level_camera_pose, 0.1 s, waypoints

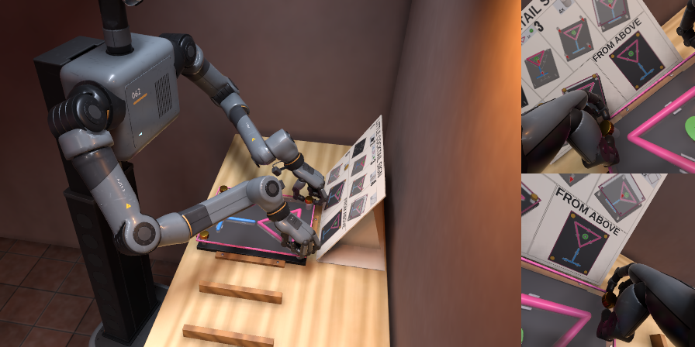R 120 969 954, 0 100 1, 88 0 -47, 17, tips 17 23 107, 26 69 109, 6 44 74, -13 40 66. L 166 969 1173, -2 100 0, -98 -1 21, 15, tips 17 -24 107, 26 -67 108, 6 -44 73, -13 -40 65. Base. Camera 1006, 1 59 81, 100 -1 0
R530742489500600501588500453017t500500500i500500500m500500500r500500500 L542742543498600500402499521015t500500500i500500500m500500500r500500500 B500500500

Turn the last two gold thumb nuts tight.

R530742488500600501600500500016 L541742543499600500404499472018t500502501i500497501m500500502r500500502
